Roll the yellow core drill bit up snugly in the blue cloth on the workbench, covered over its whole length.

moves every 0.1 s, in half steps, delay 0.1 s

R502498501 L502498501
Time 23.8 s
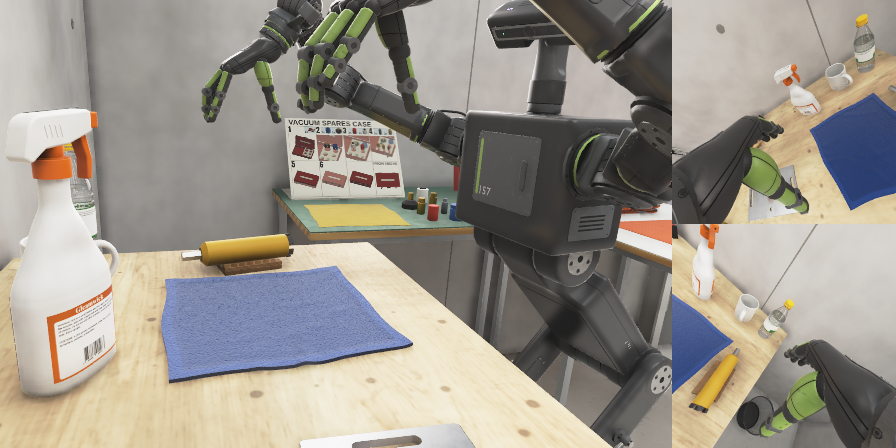C515 R461511474501600500408500460096t515488623i521606624m504606625r487607622l472604602e503494551 L509501377500600500591500541096t515512623i521394624m504394625r487393622l472396602e590498372

B500504500
B501513499
B503525497
R506496492 L506500492 B504537496
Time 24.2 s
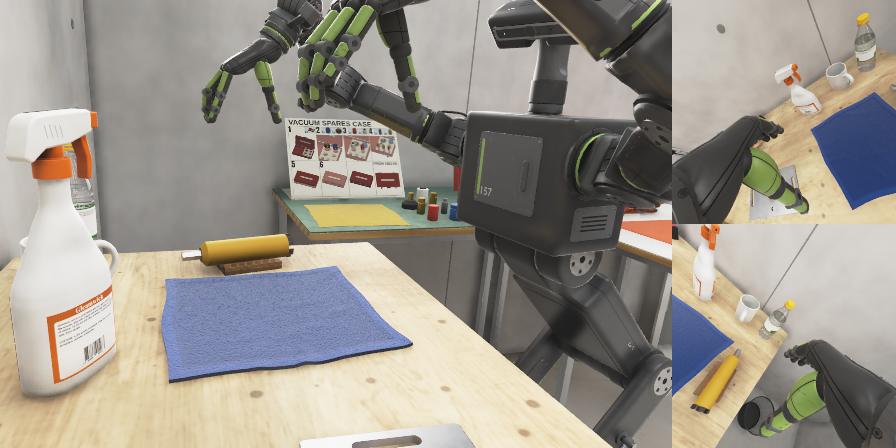C515 R462511472501600499408500460096t515488623i521606624m504606625r487607622l472604602e504494549 L509500375500600500591500541096t515512623i521394624m504394625r487393622l472396602e590498370

B505546496
B506553495
B506556495
B506555494
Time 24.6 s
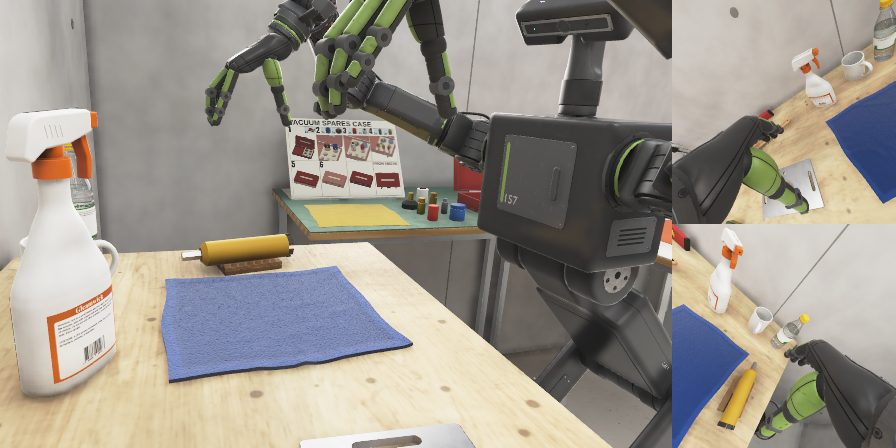C515 R469511452501600500408501461096t515488623i521606624m504606625r487607622l472604602e510494531 L515501354500600501592500539096t515512623i521394624m504394625r487393622l472396602e594499352

B505553495
B505547495
B504538496
B503528497
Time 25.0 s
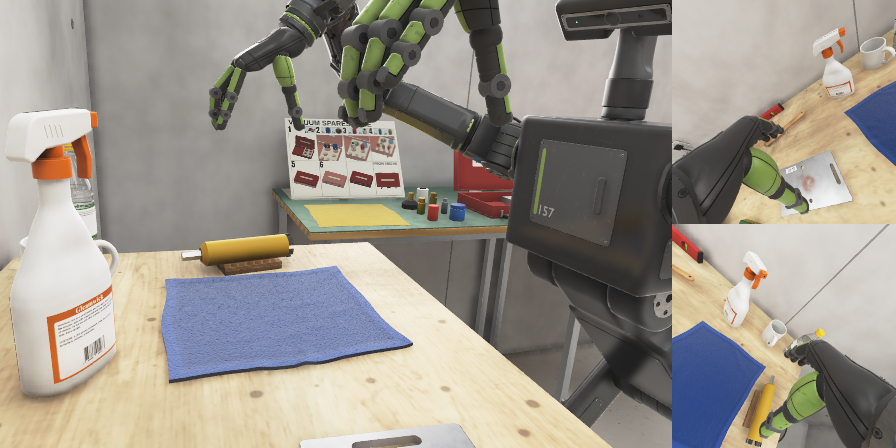C515 R475511433500600500407500463096t515488623i521606624m504606625r487607622l472604602e518494511 L519501334500600501593500538096t515512623i521394624m504394625r487393622l472396602e599498330

B501517499
hold
hold
hold
